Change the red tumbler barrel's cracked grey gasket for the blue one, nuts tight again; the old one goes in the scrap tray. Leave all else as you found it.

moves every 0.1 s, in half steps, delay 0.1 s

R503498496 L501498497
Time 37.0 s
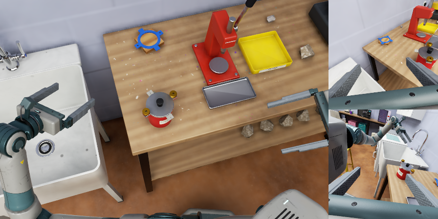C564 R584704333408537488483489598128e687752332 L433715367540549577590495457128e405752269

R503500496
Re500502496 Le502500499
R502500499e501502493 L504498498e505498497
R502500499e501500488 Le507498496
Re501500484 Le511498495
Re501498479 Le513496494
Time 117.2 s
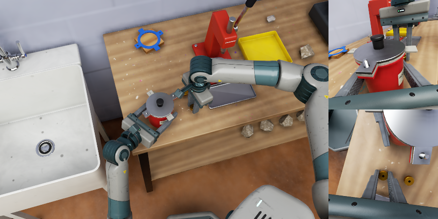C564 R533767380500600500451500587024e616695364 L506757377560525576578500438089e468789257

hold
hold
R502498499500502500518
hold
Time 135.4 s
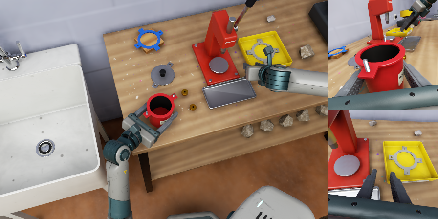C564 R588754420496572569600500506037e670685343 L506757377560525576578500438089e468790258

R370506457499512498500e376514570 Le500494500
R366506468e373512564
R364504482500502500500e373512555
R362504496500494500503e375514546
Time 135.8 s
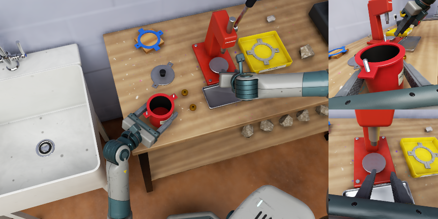C564 R566755414501573569600500499040e650688355 L506757377560525576578500438089e468790257

R361502512501486502500e386512536
R361498526503478501500e398506528
R365496542503468501500e414504520
R368492554503460501500e423496516
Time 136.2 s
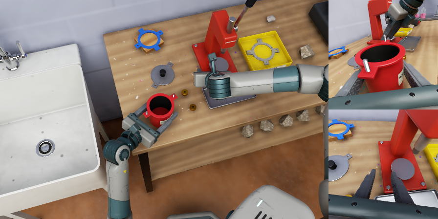C564 R542756417495572569600500507043e630689362 L506757377560525576578500438089e468789257

R375490563503456501500
R381488570504452503500
R387486578504452503500
R390484585504452503500
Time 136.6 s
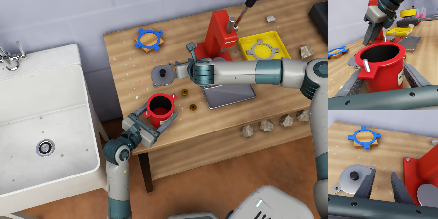C564 R521755428478572566595500532043e618689364 L506757377560525576578500438089e468790257

R395484590505456502500e418498505
R400484591504462505500e405498502
R413486587504472505500e403508498 Le500498504
R432490576504480503500
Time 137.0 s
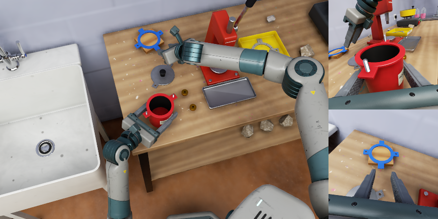C564 R502754443462571559584500554043e604688365 L506757377560525576578500438089e468789257

R459494549
hold
hold
R503494501
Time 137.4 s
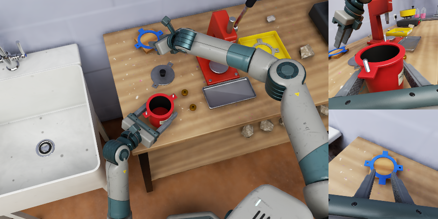C564 R495753451458571557581500559043e592690364 L506757377560525576578500438089e468790257

hold
hold
R505518496
R506538495501498502500
R506550495
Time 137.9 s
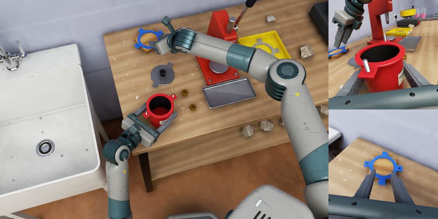C564 R495753451458570557581500559043e592690364 L506757377560525576578500438089e468790257

R505544497
R503528496
hold
hold
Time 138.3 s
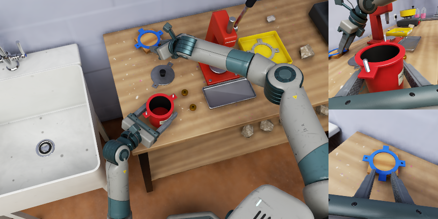C564 R496761451457570557580500560043e593695364 L506757377560525576578500438089e468790257

R503498496500500500460
R503498496500500500460
R503498496500500500471
hold
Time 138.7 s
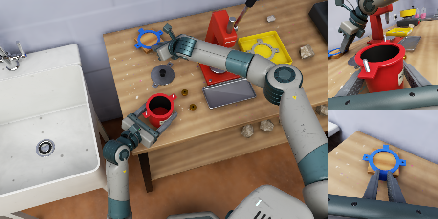C564 R496762451457570557580500560021e593696364 L506757377560525576578500438089e468790257

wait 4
R505498496
hold
hold
hold
R504486498
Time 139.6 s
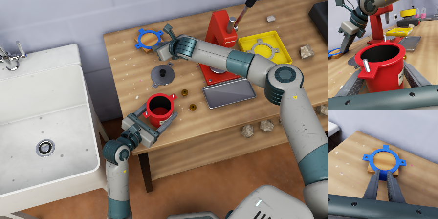C564 R496762450457570557580500560021e593696364 L506757377560525576578500438089e468790257

R504470494
R505450478
R506440453
R510434421
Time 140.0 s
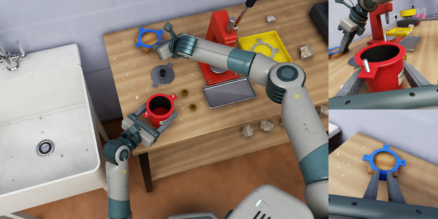C564 R496758450457570557580500560021e595693364 L506757377560525576578500438089e468790257

R513436395500500500500e561446506
R515436381500502500500
R518438373
R519442370
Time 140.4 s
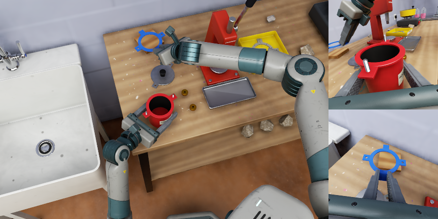C564 R498748435457569558580500559021e605685365 L506757377560525576578500438089e468790257

R519442370e543462497
R521444370e536460496
R520446368e527460496
R522454367e520462495
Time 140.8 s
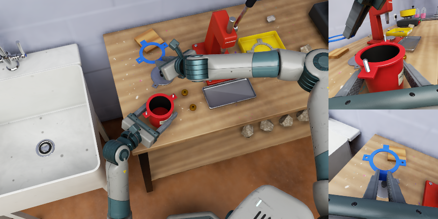C564 R501738413458569558581500559021e613678364 L506757377560525576578500438089e468790257

R521462365e513464496
R522472362
R522478362
R523490360e482488500
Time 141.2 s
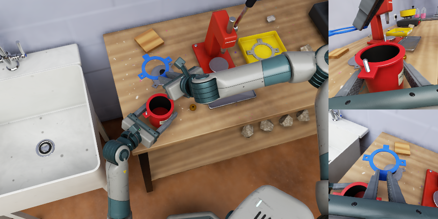C564 R504731391457569558581500559021e616672364 L506757377560525576578500438089e468790257

R522498362499498498500e474492502
R519508375e465496502
R514516397e463504502
R509524433e470520503
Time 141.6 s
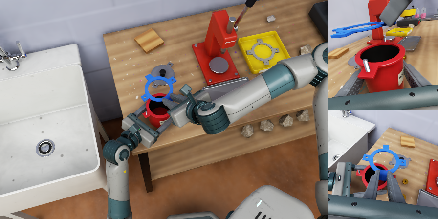C564 R508730368457570558580500560021e613670364 L506757377560525576578500438089e468789257

R506528466e484524503
R502522486
hold
hold
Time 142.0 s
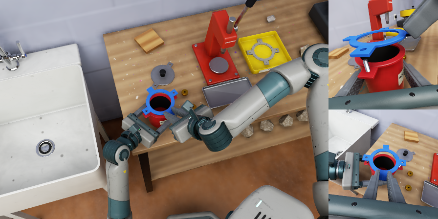C564 R509735360457570557580500560021e608673364 L506757377560525576578500438089e468789257

hold
hold
R502498499
hold
R501498502
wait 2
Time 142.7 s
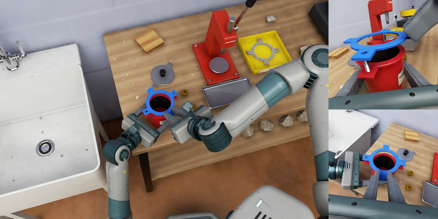C564 R509735360458570557580500560021e608673364 L506757377560525576578500438089e468789257

hold
R502500499500502500500
R502502499
R501504497
R501506497
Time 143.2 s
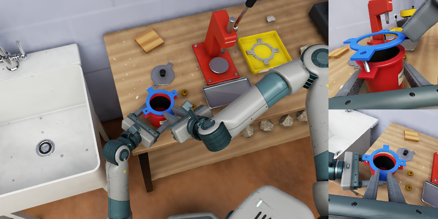C564 R508735360458570558581500559021e608674364 L506757377560525576578500438089e468789257

R501508497
R501508497
R501508497
R501508497
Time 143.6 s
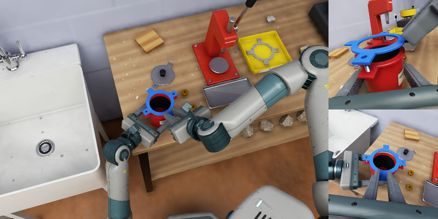C564 R508737360458570558581500559021e608675364 L506757377560525576578500438089e468789257

hold
hold
R502498499
hold
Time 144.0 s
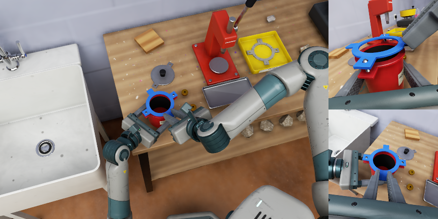C564 R508738360458570558581500559021e608676364 L506757377560525576578500438089e468789257

hold
R501504497
R501510497
R501516497
R502516499500500500521
R502512499
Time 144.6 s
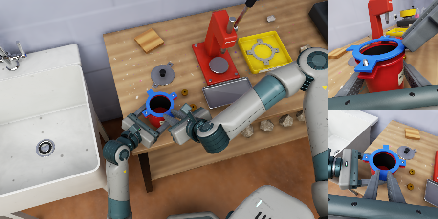C564 R508739360458570558581500559021e608677365 L506757377560525576578500438089e468789257

hold
hold
R503498496
hold
hold
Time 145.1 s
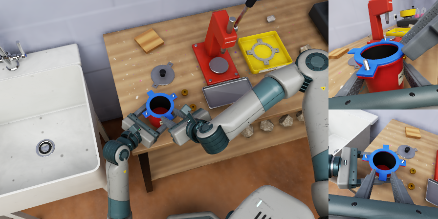C564 R508741360458570558581500559042e608679365 L506757377560525576578500438089e468789257

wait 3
R501498497
hold
hold
R501484497e504484500
R501468502e505470497
R497456526501498502500e520462495
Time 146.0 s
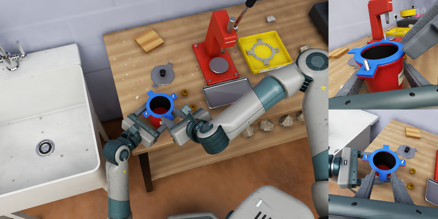C564 R508740360458570557581500559042e608679365 L506757377560525576578500438089e468789257

R493456555501496502503
R490462589501494502500
R488466613504492503500e557484494
R487474627504490503500e553488494
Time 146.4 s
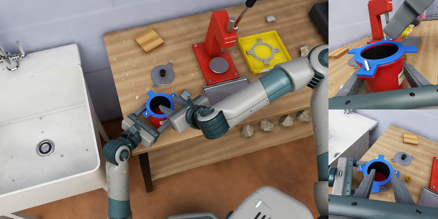C564 R507734370456570557579500561045e612673364 L506757377560525576578500438089e468790258

R486484630504488503503e545500496
R486500630504482503500e538514497
R487518627504478503500e537524498
R488540622502470504500e524534499
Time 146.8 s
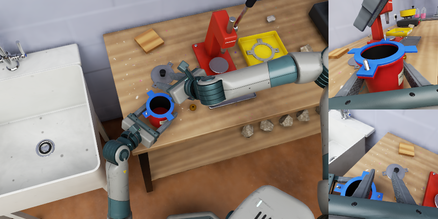C564 R504732393451569554574500567048e620672363 L506757377560525576578500438089e468789257

R488558613502466504500e512532501
R490574603502466504500e499536503
R492586588501468502500 Le498500505
R494586565503474501500
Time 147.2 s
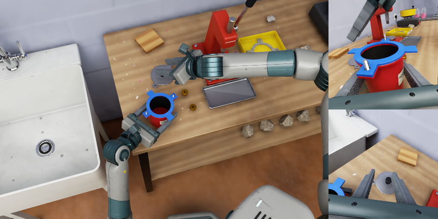C564 R502742412441568544560500580048e623676363 L506757377560525576578500438089e468790257

R497574544503482501500
R499550521
R499526507501496502500
hold
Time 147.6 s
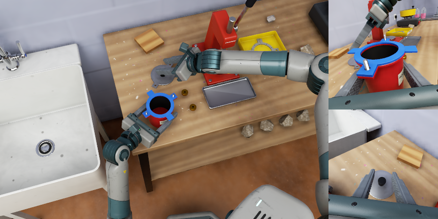C564 R501754419437568538552500586048e620682364 L506757377560525576578500438089e468790257

R501502497
hold
hold
hold
R503518496
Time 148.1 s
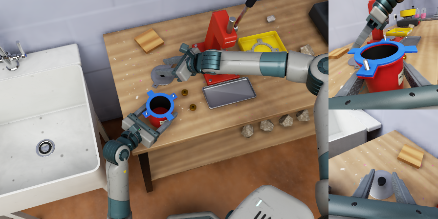C564 R501754420436567538551500586048e620683364 L506757377560525576578500438089e468790257

R503538496
R503550496
R501544497
R500528496
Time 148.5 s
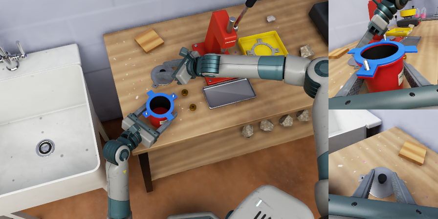C564 R501761419437567538551500586048e619687364 L506757377560525576578500438089e468790257

hold
hold
R501498497500500500460
R501498497500500500460
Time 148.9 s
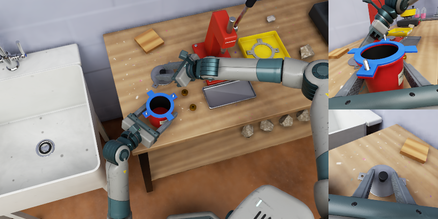C564 R501763419436567538551500586027e619690364 L506757377560525576578500438089e468790257

R501498497500500500473
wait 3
R501484497
R501468497
R502444495500504500500e503462501
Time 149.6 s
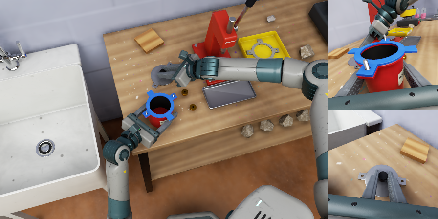C564 R501763419437567538552500586024e619689364 L506757377560525576578500438089e468790257

R501428488500508500500e504456500
R502404477502516499500e506448499
R501390466500522500500e510448497
R501382453500528500500e507444496
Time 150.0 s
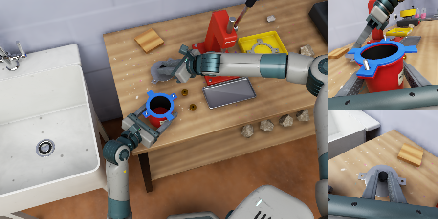C564 R501750417439567542557500582024e621681364 L506757377560525576578500438089e468790257

R501386439500530500500e498440496
R500400422500530500500e487446497
R498416405500526500500e483450497
R497440390500522500500e470464499
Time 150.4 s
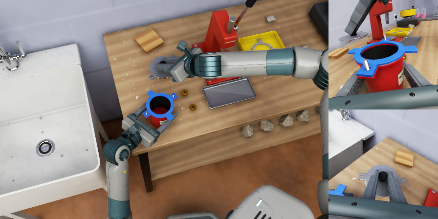C564 R501734409446567550568500573024e621673363 L506757377560525576578500438089e468790257

R496462377500520500500e462472501
R494486374500516500500e450486502
R494502374500514500500e446494504
R494516387500512500500e440508505
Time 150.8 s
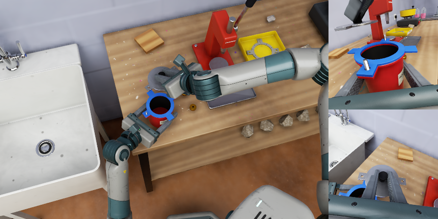C564 R501726389453567557577500564024e616668363 L506757377560525576578500438089e468790257

R496524406e446516504
R499530438500506500500e462518503
R500530469e479522503
R501522488
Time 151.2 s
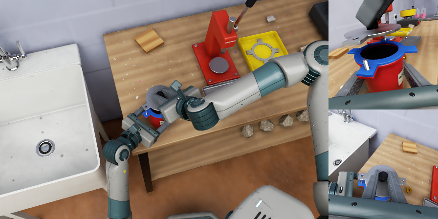C564 R499729373456567560580500559024e607669364 L506757377560525576578500438089e468789257

hold
hold
hold
hold
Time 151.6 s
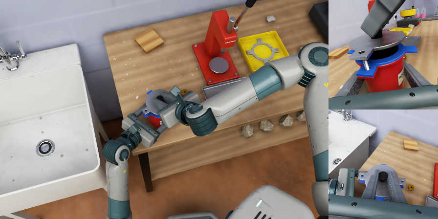C564 R499732372456567560581500559024e605671364 L506757377560525576578500438089e468789257

hold
R504500498
R504504498
R504506498
R502508499
R501508497
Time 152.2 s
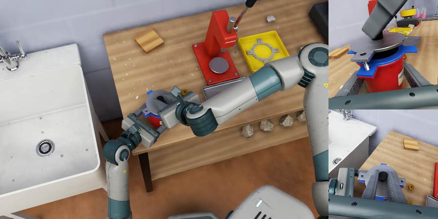C564 R500733372456567560581500559024e606672364 L506757377560525576578500438089e468789257

R501508497
R501506497
hold
hold
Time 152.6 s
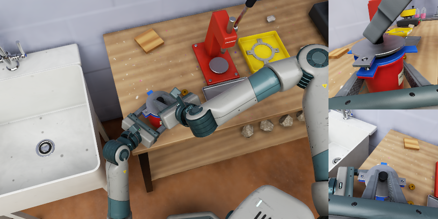C564 R499735372456567560581500559024e605674364 L506757377560525576578500438089e468789257

hold
R503502496
R503506496
R502510499
R502512499500500500517
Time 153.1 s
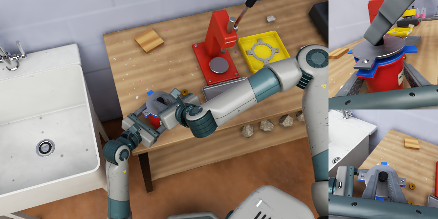C564 R500736372456567560581500559024e605674364 L506757377560525576578500438089e468789257

hold
hold
hold
hold
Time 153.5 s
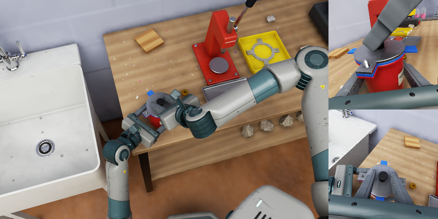C564 R500737372456567560581500559041e605676365 L506757377560525576578500438089e468789257

hold
R501476497
R505456497501498497500e507462496
R527444500500484482500e530426489
R553450503498468465500e558404483
R574464506499450452500e579398475
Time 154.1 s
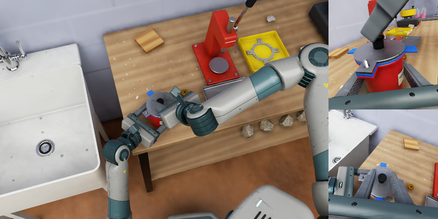C564 R501732372457568559579498561041e607670364 L506757377560525576578500438089e468789257

R584478508498436445500e584396468
R586494507496428442503e570394461
R581510511494426443500e552414466
R578524513492426444500e532446475
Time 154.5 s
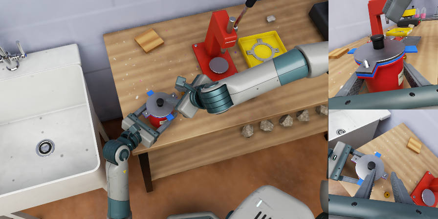C564 R514728374463581545551478583044e620652359 L506757377560525576578500438089e468789257

R570544515491424444500e514488493
R560564517487422446500e490516507
R551586517483420446500
R540606518477418449500
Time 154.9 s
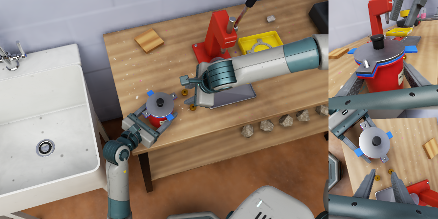C564 R526735377476593526502474596044e623647356 L506757377560525576578500438089e468790257

R532612515474422455500
R522602509474434466500
R514578502480452478500
R508546498489474487500
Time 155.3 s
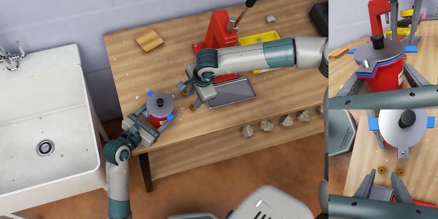C564 R532753380495600505454493589044e614659361 L506757377560525576578500438089e468790257

hold
hold
hold
hold
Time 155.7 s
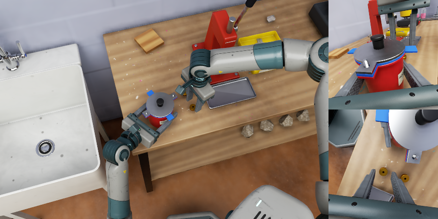C564 R532759380500600500444500583044e611663363 L506757377560525576578500438089e468790257

R500516500
R500532500
R501542497
R501536497
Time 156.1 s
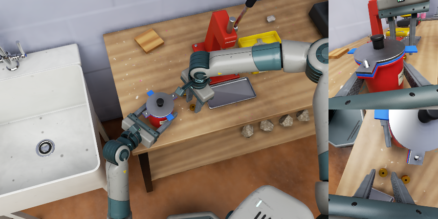C564 R532763380500600500444501583044e610665363 L506757377560525576578500438089e468790257

R501524497
hold
hold
R502498499501500502460
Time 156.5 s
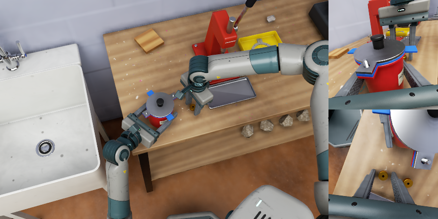C564 R532767380500600500444500583044e610668363 L506757377560525576578500438089e468790257

R502498499501500502460
R502498499500500500473e497494499
Re496498500
hold
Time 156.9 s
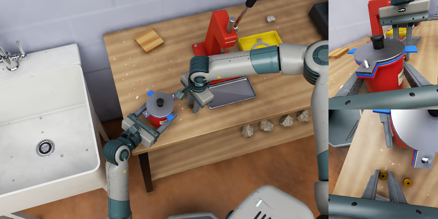C564 R532767380500600500444500583024e610668363 L506757377560525576578500438089e468790257

hold
R501484497
R501468497500496500500
R501444497500484500500
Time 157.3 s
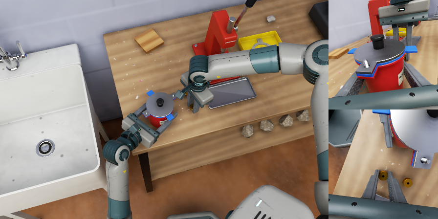C564 R532766380500600500444500583024e610667363 L506757377560525576578500438089e468789257

R501422497500464500500
R496390493500436500500
R489368487502410499500e504438485
R470360479502390499500e486438485
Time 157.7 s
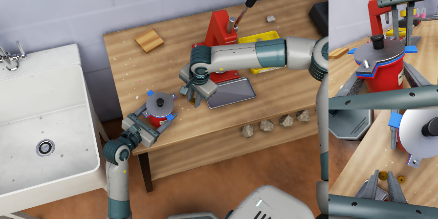C564 R531749379500600500421500561024e612659361 L506757377560525576578500438089e468789257

R449370469502378499500e463448487
R425398461499372498500e438470492
R408430454499370498500e419490498
R396460451499370498500e403506498
